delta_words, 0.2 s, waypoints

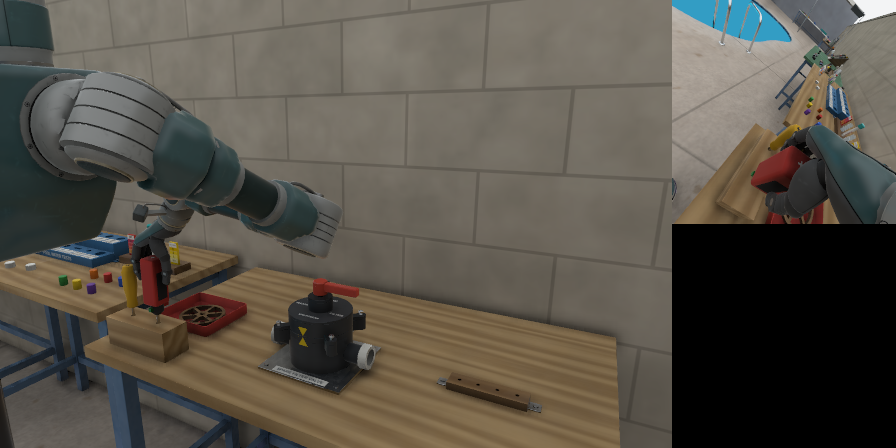R -410 355 969, 0 100 0, -88 0 47, 56, tips 15 11 125, 21 83 126, 4 82 125, -12 83 122, -27 84 111. Base. Camera 538, 0 24 97, 100 1 0

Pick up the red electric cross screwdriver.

R up 1 cw 1 close 7t500503500i500495500m500495500r500495500l499502499 B500500500
